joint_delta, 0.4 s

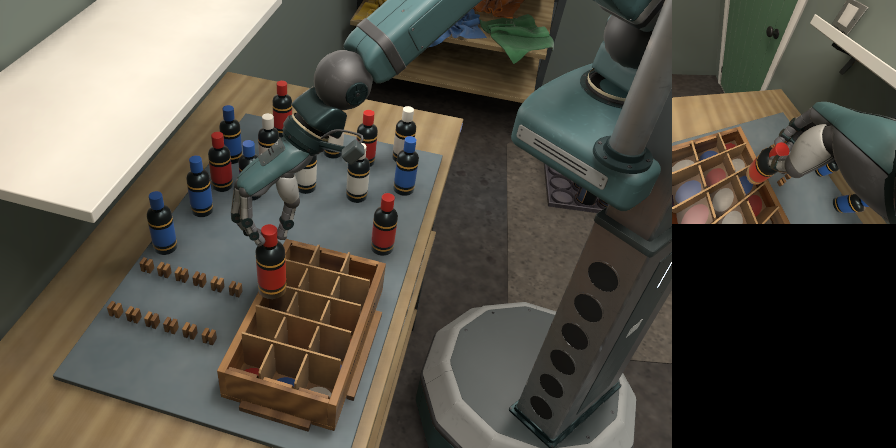R joints -80 44 79 19 20, 154 697 1040, -19 8 -98, 43 90 -1, 16, tips 15 31 125, 21 62 126, 4 62 126. Torso joints 698. Base. Camera -409 1058 1690, 55 -47 -69, -62 -78 4

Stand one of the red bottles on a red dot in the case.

R452618282595500485t500510497i499494498m500496498 B500500500
